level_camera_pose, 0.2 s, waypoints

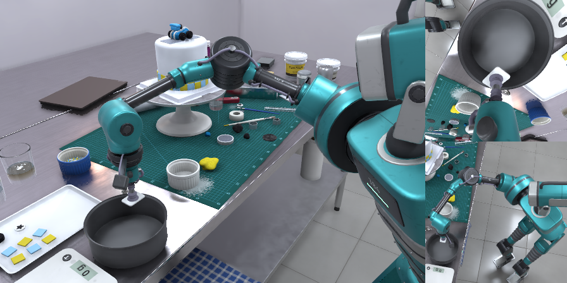R -182 500 656, 0 100 0, -95 1 -32, 0. Camera 597, -1 48 88, 100 2 0
R455625414500600500405501468000

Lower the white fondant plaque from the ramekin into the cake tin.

R454626413500600500405500468000
